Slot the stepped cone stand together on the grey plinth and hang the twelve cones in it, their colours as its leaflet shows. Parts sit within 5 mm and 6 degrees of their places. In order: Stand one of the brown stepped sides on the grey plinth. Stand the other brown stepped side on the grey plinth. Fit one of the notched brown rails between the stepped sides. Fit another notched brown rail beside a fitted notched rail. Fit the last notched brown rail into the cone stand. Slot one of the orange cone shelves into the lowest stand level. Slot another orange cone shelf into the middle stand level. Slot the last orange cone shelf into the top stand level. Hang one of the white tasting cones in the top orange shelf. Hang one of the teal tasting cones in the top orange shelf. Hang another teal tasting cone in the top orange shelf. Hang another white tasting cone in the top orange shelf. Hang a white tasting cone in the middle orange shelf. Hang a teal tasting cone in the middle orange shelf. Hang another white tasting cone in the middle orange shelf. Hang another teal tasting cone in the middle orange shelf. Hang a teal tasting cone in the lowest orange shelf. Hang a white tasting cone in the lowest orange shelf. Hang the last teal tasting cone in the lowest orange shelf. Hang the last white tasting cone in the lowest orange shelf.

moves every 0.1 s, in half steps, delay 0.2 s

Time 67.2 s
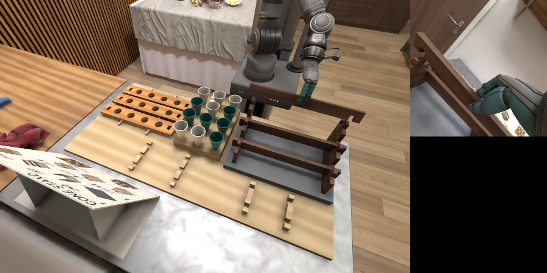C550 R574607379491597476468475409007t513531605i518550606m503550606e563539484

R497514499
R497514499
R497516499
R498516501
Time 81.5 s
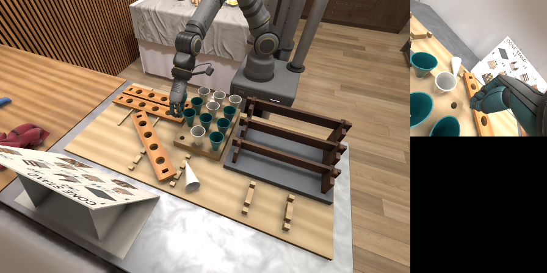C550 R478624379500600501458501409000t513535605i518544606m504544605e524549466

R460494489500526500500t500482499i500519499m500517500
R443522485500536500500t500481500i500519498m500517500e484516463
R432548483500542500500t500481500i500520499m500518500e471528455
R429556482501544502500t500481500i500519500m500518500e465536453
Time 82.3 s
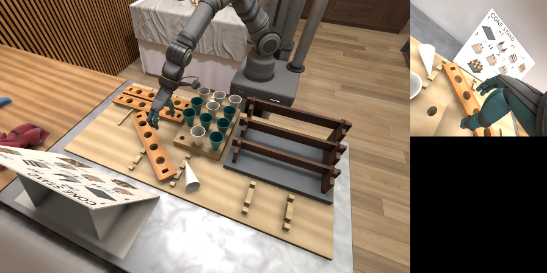C550 R461631375501600501428501430067t513499605i518579606m503579605e517557454

R446556488499534503500e467556468
R465550492499522503500e473546478
R482534496500512500500
hold
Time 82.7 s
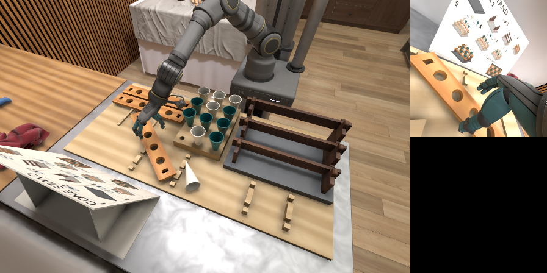C550 R450641372501600500414501449070t513498604i518580606m503580605e511566448

R497504499
hold
hold
hold
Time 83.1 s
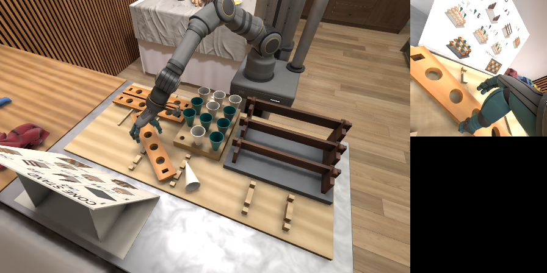C550 R448645372501600500412501452070t513498604i518580606m503580605e510568448

R502514499
R503530501499498503500e491512503
R503540501e487518505
R501536502e487518505
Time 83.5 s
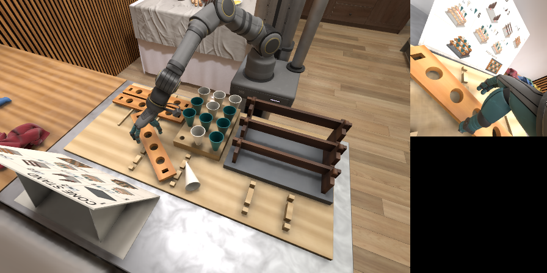C550 R449647372501600500412501452070t513498604i518580606m503580605e510569447

R503524501e492512501
hold
hold
hold
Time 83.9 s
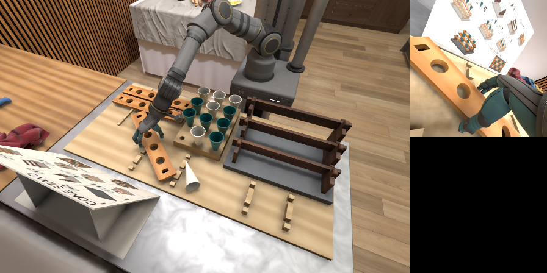C550 R449652372500600500413500451070t513498604i518580606m503580605e508571448

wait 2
Rt500505500i500496500m500495500
hold
Rt500505500m500495500
Rt500505500i500497500m500495500
Rt500505500i500497500m500495500
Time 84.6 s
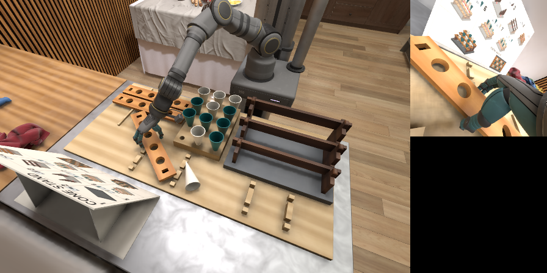C550 R449652372500600500413500451060t513503605i518576606m503575605e508571448

Rt500505500i500497500m500501500
Rt500499500i500496500m500501500
Rt500504500i500499500m500498500
Rt501513500i500493500m500494500
Rt501522498i499488500m500492499
Rt501523498i499486500m500492499
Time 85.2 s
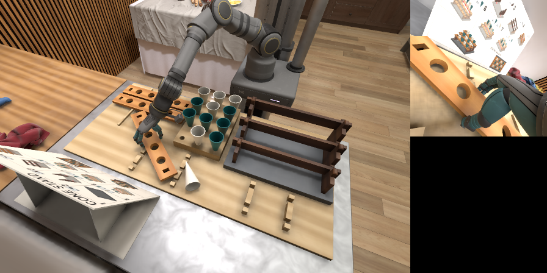C550 R449652372500600500413500451056t513506605i518574606m503574606e508571448

Rt501523497i499486499m500491498
hold
Ri500486499m500491499
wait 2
R500472500e499496513
R499444498e495492527
R499408498499500503500e491490540
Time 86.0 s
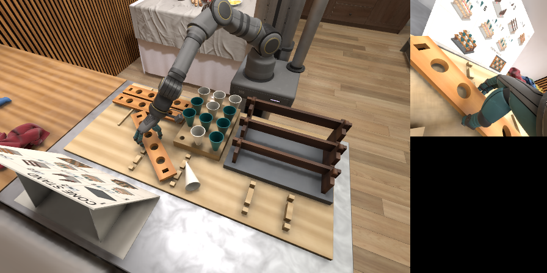C550 R449651372500600500413500451054t513506605i518573606m503574605e508571448

R506388498e498482539
R528384494500496500500
R556392485500490500500
R592424476500484500500
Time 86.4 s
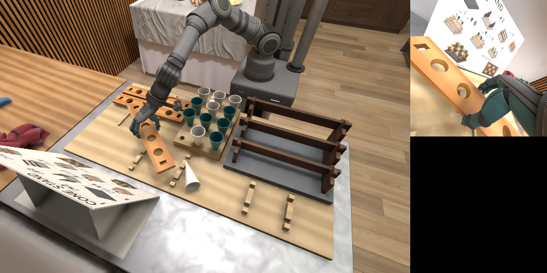C550 R450634372499600499413499451054t513506605i518573606m503574605e508568455

R615456470500480500500
R629480467502478499500
R632490466502476499500
R632492466502476499500
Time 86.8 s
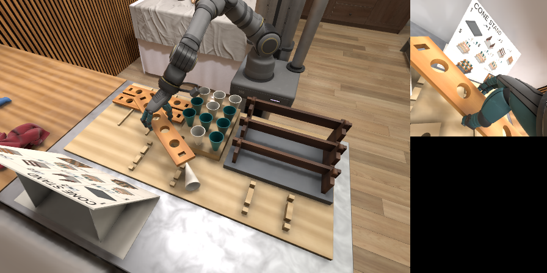C550 R468624367499600499419499442054t513506605i518573606m503574605e514560457

R632492466499476498500
R632490466499476498500
R632490466499476498500
R632490466502476499500
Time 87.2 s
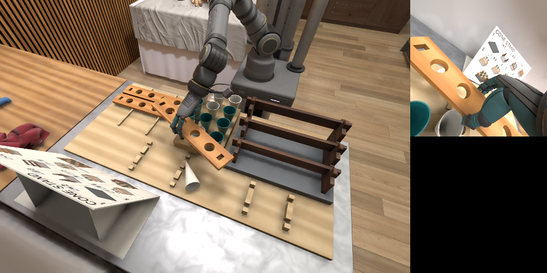C550 R489623362499600499427499432054t513506605i518573606m503574605e518555457

R632490466502476499500
R632490466500478500500
R632492466499478498500
R632490466499476498500
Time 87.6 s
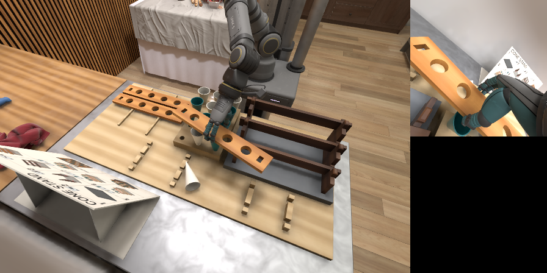C550 R515621355499600500439499421054t513506605i518573606m503574605e524552452

R632490466501476497500
R632490466502476499500
R630494466500478500500
R624508466500478500500
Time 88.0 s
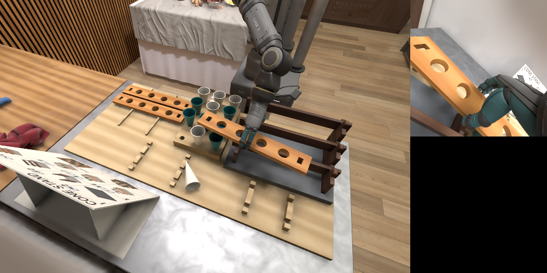C550 R538619348500600500451500413054t513506605i518573606m503574605e528552445

R609524472499480498500
R574542481499486498500
R537548490
R512536498
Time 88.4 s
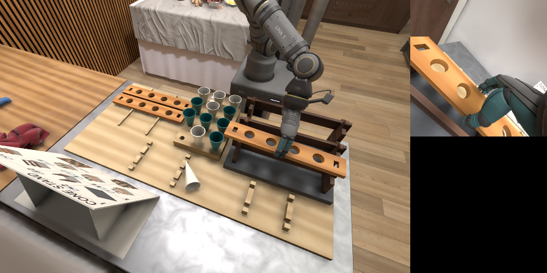C550 R558623343500600500461500408054t513506605i518573606m503574605e532554436

R500518500
hold
hold
R498498501
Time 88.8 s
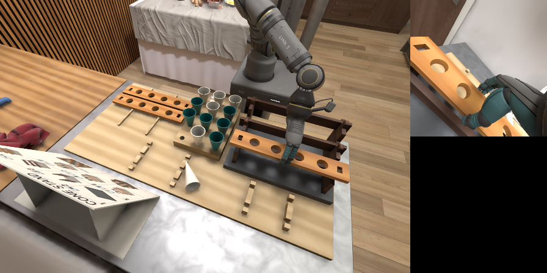C550 R560628342500600500462500407054t513506605i518573606m503574605e532556434

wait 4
R496498501t500523497m501491499
hold
hold
hold
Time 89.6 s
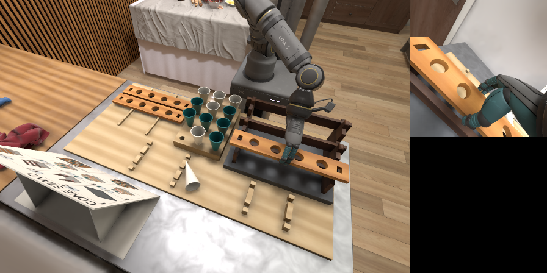C550 R559628343500600500462500407054t512506605i518573606m504574605e532556434

R500500506502498499500
R502502512
R502506512
R503508507
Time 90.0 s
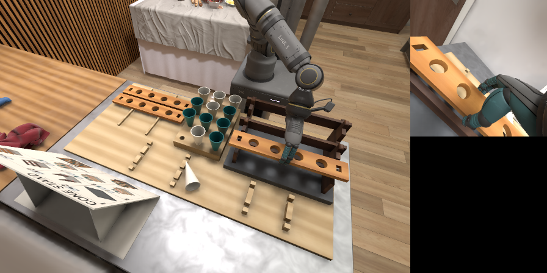C550 R559628343500600500463500407054t512506605i518573606m504574605e532556435

R501510502499500498500
R500510500
R498512501
R498512501
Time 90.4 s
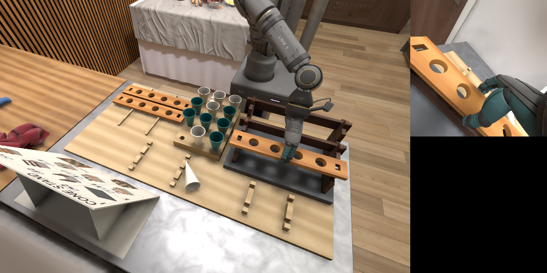C550 R560630344501600500463501407054t512506605i518573606m504574605e532556435

R498512501
Rt502523497m500491499
hold
hold
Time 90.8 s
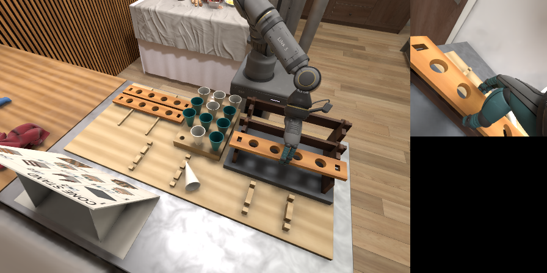C550 R560630344501600500463500407054t512506605i518573606m504574605e532556434

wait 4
Rt503523497
hold
hold
R498494501
R498480501
R498478501
hold
hold
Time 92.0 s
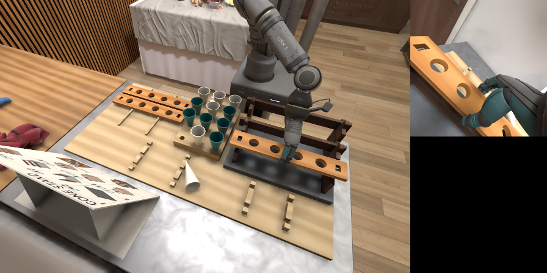C550 R560628344501600500463501407054t513506605i518573606m504574605e532555435

hold
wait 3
R499498492
R500498487501500502500
R502500493
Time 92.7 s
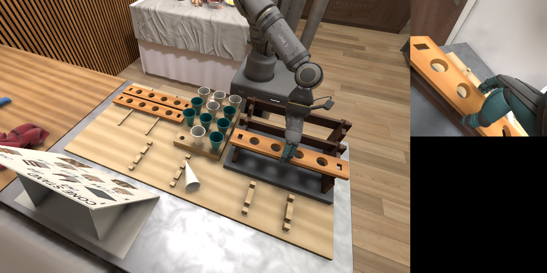C550 R560628344501600500463501407054t513506605i518573606m504574605e532555435

R502504506
R502506510
R500510506
R501512502
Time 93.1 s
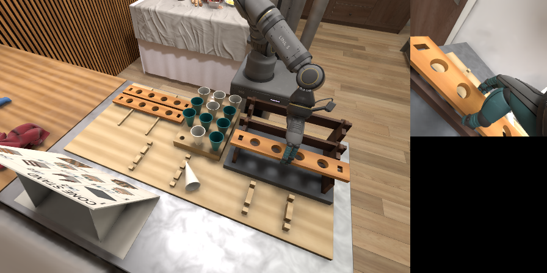C550 R560628343500600501463501407054t513506605i518573606m504574605e532556434

R500512500
R500512500
R498512501
hold
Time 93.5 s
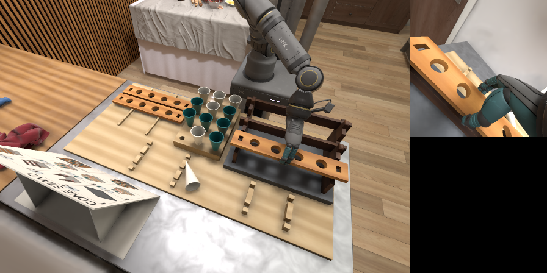C550 R561630344500600501463501407054t513506605i518573606m504574605e532556434

hold
R500500500
hold
hold
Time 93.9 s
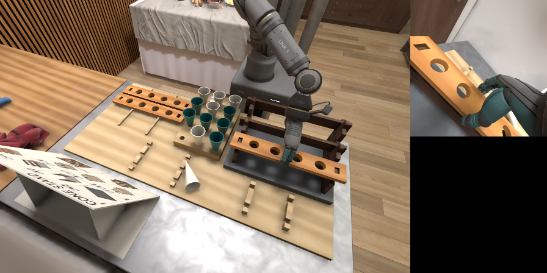C550 R561632344500600501463501407054t513506605i518573606m504574605e532556433

hold
R498506501499500498500
R496514501
R496518501
R498516501
R498510501
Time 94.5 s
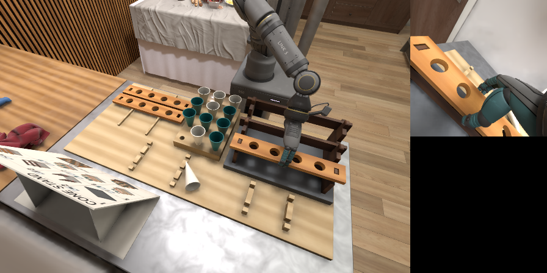C550 R560634344501600500463501407054t513506605i518573606m504574605e532557433

hold
hold
hold
R500500500t501517498i500490499m500493499
R500498500t500506500i500496500m500498500
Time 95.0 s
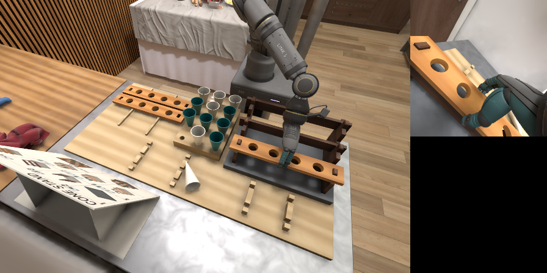C550 R560635344501600500463501407056t513505605i518574605m504574605e532557433

Rt500499500i500501500m500501500
R498492501t500499500
R498472501t500499500i500502500m500502500
R494444502t500498500i500502500m500503500
R481414511t500494500i500506500m500506500
R460402524i500505500m500505500
R430418541m500503500
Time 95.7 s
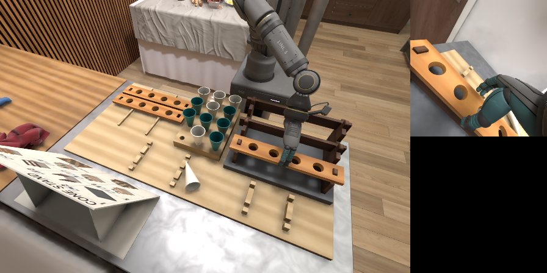C550 R560629344501600500463501407061t513503605i518576605m504577605e532555436

R406450557500500500500
R390484567
R383504569
R381514570
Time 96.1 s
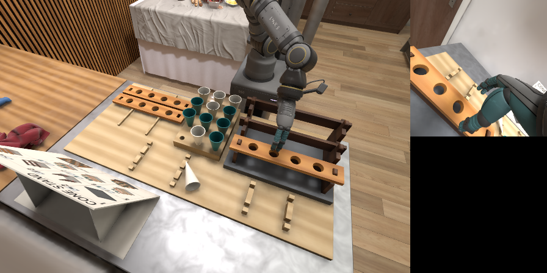C550 R548616352501600500463500407070t513498605i518580605m504581605e528549451

R380516568
R381516570
R381518570e461526579
R383518569e461534579
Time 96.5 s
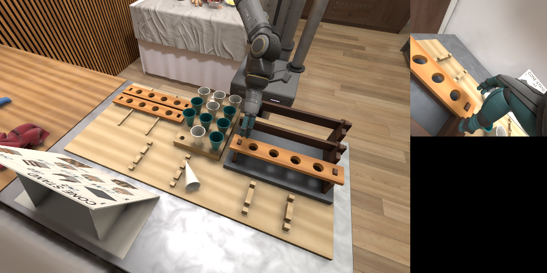C550 R527619364501600500463500407070t513498605i518580605m504581605e523550466

R382516567e463540573
R382516567e469542571
R382516567501502502500e470546569
R383518569
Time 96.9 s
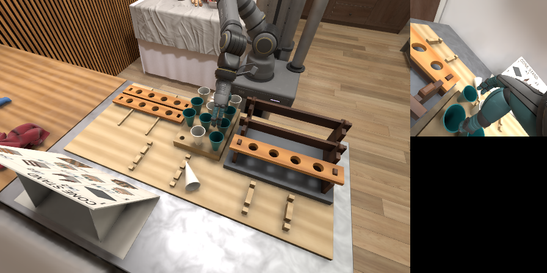C550 R507621376501600500463500407070t513498605i518580605m504581605e516557480

R383518569
R383518569
R382516567
R382518567e479560540
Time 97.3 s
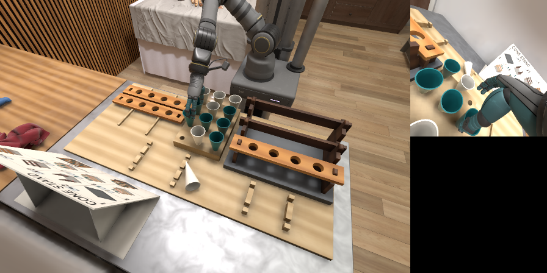C550 R486624389500600500462500407070t513498605i518580605m504581605e512565490

R382516567
R385518569
R385518569
R387520568e484538504
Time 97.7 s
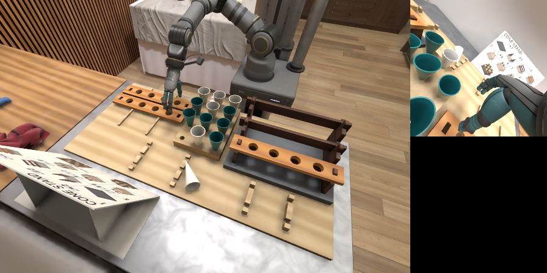C550 R466627401501600500462500407070t513498605i518580605m504581605e508576496

R388528565e484528491
R399550557501500502500e485518482
R419572545e484522480
R448576528e488520485
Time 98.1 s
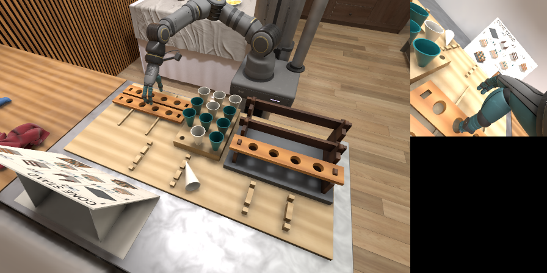C550 R446632413501600500462500407070t513498605i518580605m504581605e505582496

R473566514e491514488
R491540505e495504493
R498520501
hold
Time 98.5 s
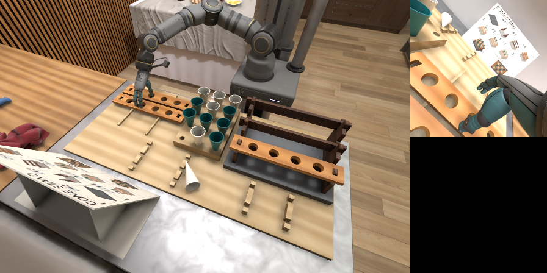C550 R437644419500600500463500407070t513498605i518580605m504581605e503585493

hold
hold
hold
hold
R501498497
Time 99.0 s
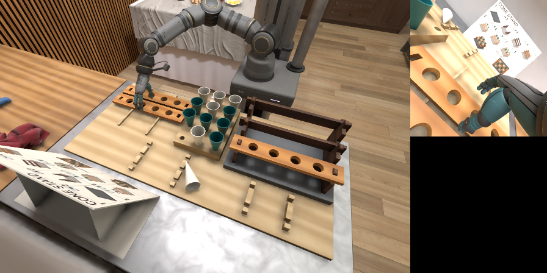C550 R437645419500600500462500407070t513498605i518580605m504581605e503585493

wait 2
R509504478
R518508457
R526514439
R526520437
R518530451
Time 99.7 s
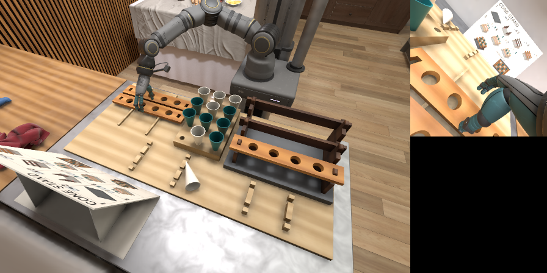C550 R439646414500600500462500407070t513498605i518580605m504581605e502584490

R507536467
R495528474
R489512470
R487498466
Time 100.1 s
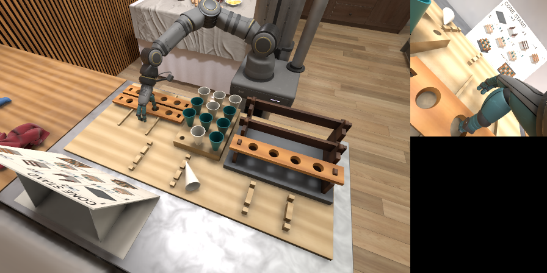C550 R441652406500600500462500407070t513498605i518580605m504581605e500585486

R490488474
R490474497
R494464524t499501500
R491468550
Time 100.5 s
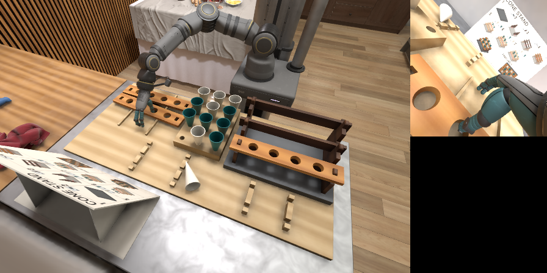C550 R439652401500600500463500407071t513497604i518580605m504581605e499586482

R490478566
R487488567
R489492557
R492496537
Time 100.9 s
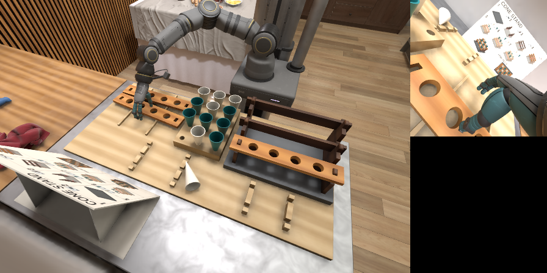C550 R438646410500600500462500407070t512498604i518580605m504581605e501585488

hold
hold
hold
R502516499500506500500
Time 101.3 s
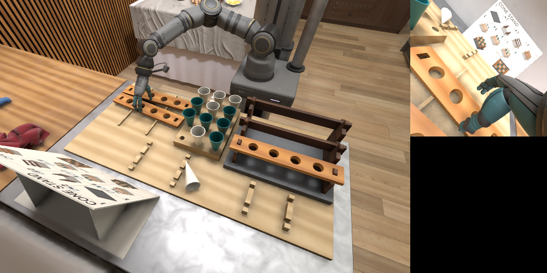C550 R436646416500600500462500407070t512498604i518580605m504581605e502585491

R501532502500512500500
R501542502500516500500
R501538502500516500500
R503524501
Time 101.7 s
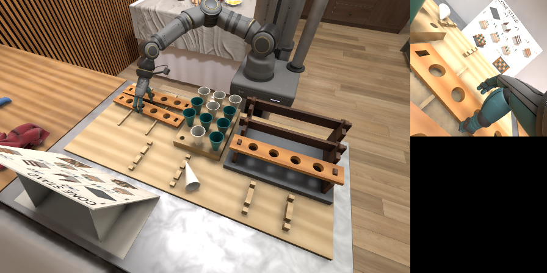C550 R436650417500600500457500410070t512498604i518580605m504581605e502585491

hold
R500502500
hold
hold
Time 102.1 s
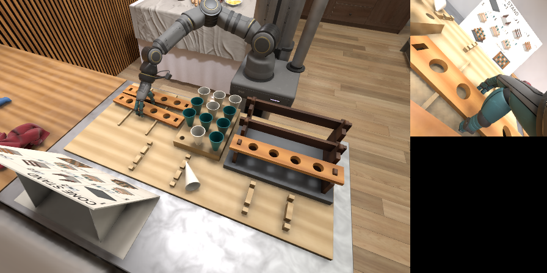C550 R437653417500600500453500412070t512498604i518580605m504581605e502585492

Rt500503500i499498500m500498500
Rt500505500i499496500m500495500
Ri500496500
Rt500505500i500496500m500495500
Rt501500500i500496500m500495500
Rt500499500i500496500m500495500
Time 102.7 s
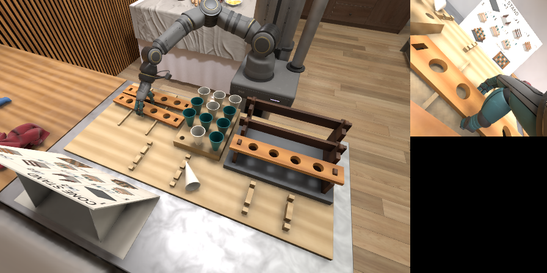C550 R437653417500600500453500411061t512503604i518576605m504576605e502585491

Ri500496500m499500500
Ri500496500m500501500
Ri500495500
Rt500509500i500496500m500497499
Rt501518500i500492500m500493499
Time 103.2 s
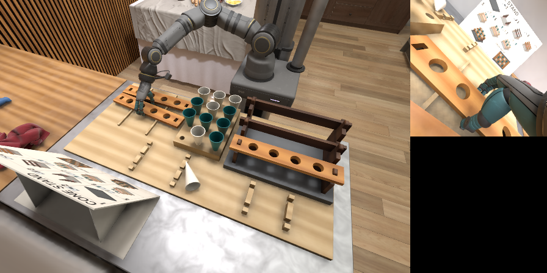C550 R436653417500600500453500412059t513501604i518571605m504574605e502585491

Rt501525498i500487499m500491499
hold
Rt501523498i499485498m500491499
R501496497i499484498
R501474497
R500446500
R500412500
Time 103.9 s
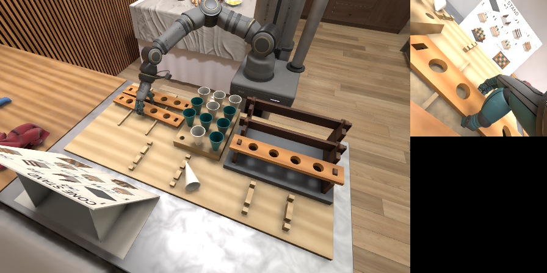C550 R437653417500600500453500411054t513504605i517571605m503572605e503584491

R502390499
R507374495
R514370493
R530372484
